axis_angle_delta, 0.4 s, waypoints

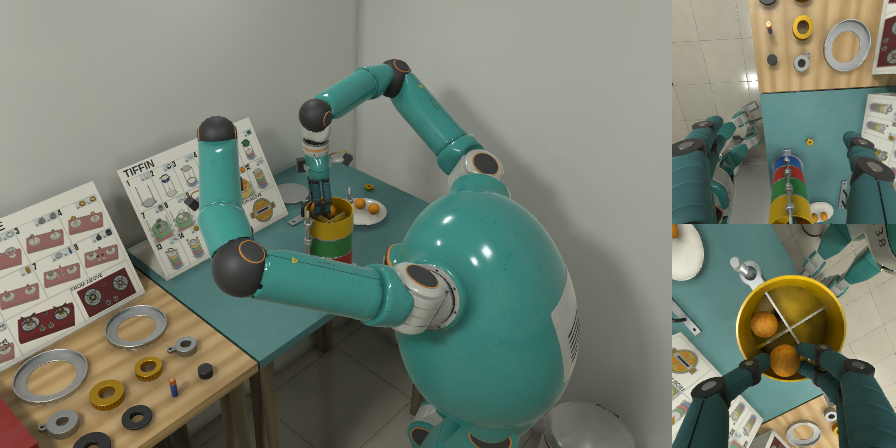R 392 -71 1085, -1 -1 -100, -65 76 0, 27, tips 0 -23 146, 12 21 146, -12 22 147. L 463 203 1149, 1 0 -100, 90 -43 1, 126, tips 0 75 146, 12 -74 147, -12 -74 147. Base. Camera -191 1120 1945, 34 -75 -57, -91 -41 0

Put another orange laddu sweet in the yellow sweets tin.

right position: -0.2 0.0 -1.2; gripper: 1.3; thumb: 0.0 0.3 -0.1; index: 0.0 -0.2 0.0; middle: 0.0 -0.3 -0.1
left position: 0.0 0.0 0.0; rotation: 0.52 0.56 -0.65 0.8; thumb: 0.0 -0.1 0.0; index: 0.0 0.1 0.0; middle: 0.0 0.0 0.0
base: 0.0 0.0 0.0
